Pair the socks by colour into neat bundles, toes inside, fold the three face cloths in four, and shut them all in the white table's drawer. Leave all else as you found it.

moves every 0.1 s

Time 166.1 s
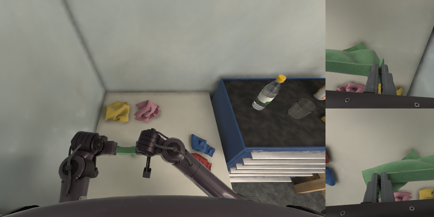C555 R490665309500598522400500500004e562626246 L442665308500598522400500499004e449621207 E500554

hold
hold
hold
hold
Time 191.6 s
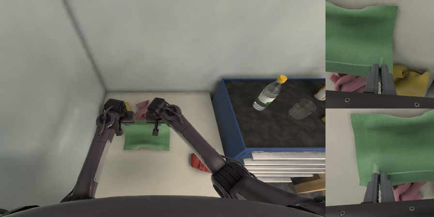C555 R495681351500598520400500500004e550618269 L453680351500598521400501499004e444625249 E500554

hold
hold
hold
hold
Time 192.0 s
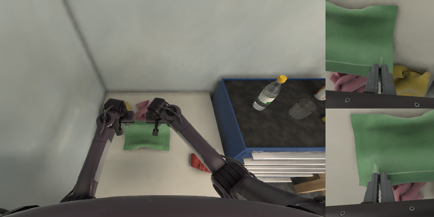C555 R495681351500598520400500500004e550618269 L453680351500598521400501499004e444625249 E500554

R501506493499500500500 L500506494499500500500
R501513487498500500500 L501513489498500500500
R502516485498500500500 L501516487498500500500
R502515486498500500500 L501515487498500501500
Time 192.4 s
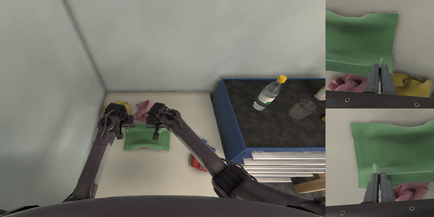C555 R495687347500598518400500500004e550619267 L453686347500598518400501499004e444626248 E500554

R501515486498500500500 L501515487498500501500
R501515486498500500500 L500515487498500500500
R501516486497500500500 L500515487497500500500
R501516485 L501515486
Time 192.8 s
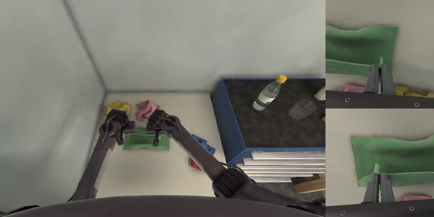C555 R495694341500599514400500499004e551620265 L453693342500599514400500499004e443626245 E500554

R501515486498500500500 L501515486498500500500
R502514486498500500500 L500515485498500500500
R501515486498500500500 L500515486498500500500
R501516486497500500500 L500516487498500500500
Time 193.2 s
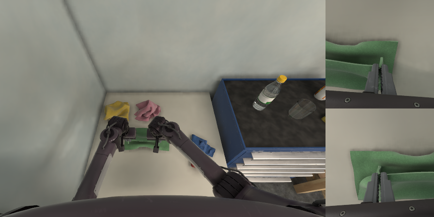C555 R495701335500599511400500499004e551621263 L453700336500599511400500499004e443626242 E500554

R501516487497500500500 L500516487497500500500
R501516488497500500500 L501516488497500500500
R501516488497500500500 L501516488497500500500
R501515489498501500500 L500515489497500500500
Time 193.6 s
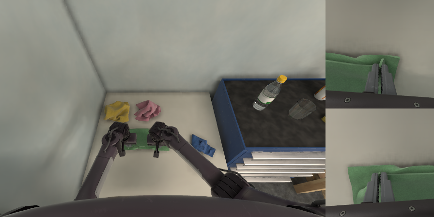C555 R495708330500600506400500499004e549621262 L454708331501600506400501499004e443626241 E500554

R500509492499500500500 L500509492
R501502496499500500500 L500502497
R502501498
hold
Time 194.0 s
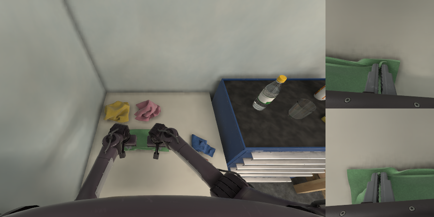C555 R495710329500600505400500500004e549621262 L454709330501600505400501499004e443626242 E500554

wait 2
L500500499
R501500498
R501499498
L500499499
R502500499500500500510 L500499499500500501510
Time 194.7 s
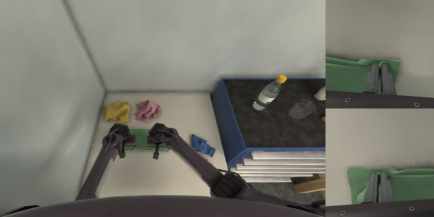C555 R495709329500600505400500500004e549622262 L453709330501600505400501499004e443626242 E500554

R503500499500500500509 L499499499500500501507
R504500499500500500513 L499499499500500500511
R505500499 L498499499
R504499499500500500509 L499499499500500500505
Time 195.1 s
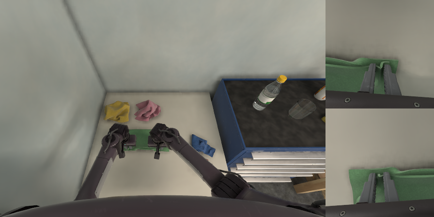C555 R496709329500600505400500500019e550622261 L453709330500600505400500499015e443626242 E500554

R503499499 L499499499
R502500499500500500505 L499500499500500500504
R503500499 L498500499
R503499499500500500505 L498500500500500500504
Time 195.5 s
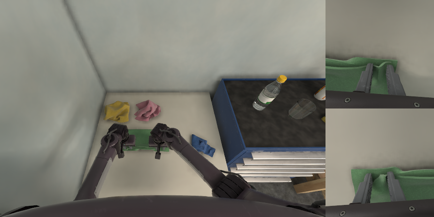C555 R497710329500600505400500500031e550622261 L452710330500600505400500499027e443626241 E500554

R503499499
R503500499500500500504 L499500499500500500503
R504500499 L498500499
R504500499500500500505 L498500499501500500504
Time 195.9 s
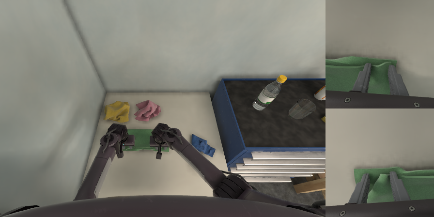C555 R499710329500600505400500500040e551622261 L451710330501600505400501499034e443626242 E500554

L498500499
R503499499
R503499499500500500497 L499500499
hold
